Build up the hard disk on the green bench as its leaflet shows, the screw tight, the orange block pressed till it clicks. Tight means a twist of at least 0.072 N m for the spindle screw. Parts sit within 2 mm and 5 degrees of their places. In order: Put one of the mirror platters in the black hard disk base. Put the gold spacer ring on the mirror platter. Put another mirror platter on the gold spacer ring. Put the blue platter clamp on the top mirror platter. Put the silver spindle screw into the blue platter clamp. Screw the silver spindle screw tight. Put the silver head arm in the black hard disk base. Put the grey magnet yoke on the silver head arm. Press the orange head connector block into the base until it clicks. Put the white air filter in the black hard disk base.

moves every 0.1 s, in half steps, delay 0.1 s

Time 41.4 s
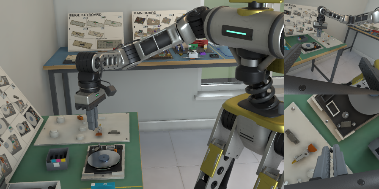C520 R457617483500600500468500405007e484575551 L575566406427510567568503573110e656594418

R523500440500464500500
R523500440500464500500
R522500438500464500500e504502445
R524500438500462500500
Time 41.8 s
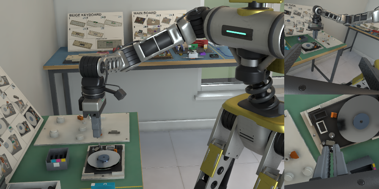C520 R463617468500600500499500400007e483575536 L575566406427510567568503573110e656594418

R523500440499462502500
R522504442497464501500
R518518453498472499500
R511530468500482500500
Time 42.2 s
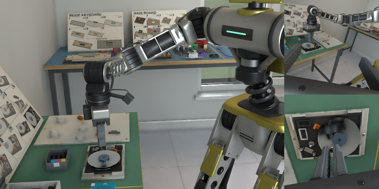C520 R467618457499600499523499403007e484574528 L575565406427510567568503573110e656594418

R504524484500492500500
hold
hold
hold
R500506500
